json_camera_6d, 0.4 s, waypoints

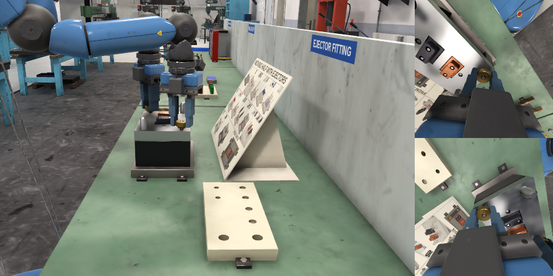R -64 -43 961, -2 95 31, -96 -11 27, 30. L -168 -96 1118, -2 95 31, -64 -25 73, 31. Base. Camera 398, 2 -95 -31
{"right": {"position": [-0.064, -0.043, 0.961], "rotation": [-0.293, 0.290, -0.911, -0.956, -0.108, 0.274], "gripper": 0.030}, "left": {"position": [-0.168, -0.096, 1.118], "rotation": [-0.768, 0.186, -0.613, -0.640, -0.252, 0.726], "gripper": 0.031}, "base": [0.000, 0.000, 0.000]}

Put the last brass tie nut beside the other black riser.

{"right": {"position": [-0.064, -0.041, 0.961], "rotation": [-0.849, 0.146, -0.508, -0.529, -0.275, 0.803], "gripper": 0.000}, "left": {"position": [-0.168, -0.095, 1.119], "rotation": [-0.999, -0.028, 0.017, 0.025, -0.316, 0.948], "gripper": 0.000}, "base": [0.000, 0.000, 0.000]}
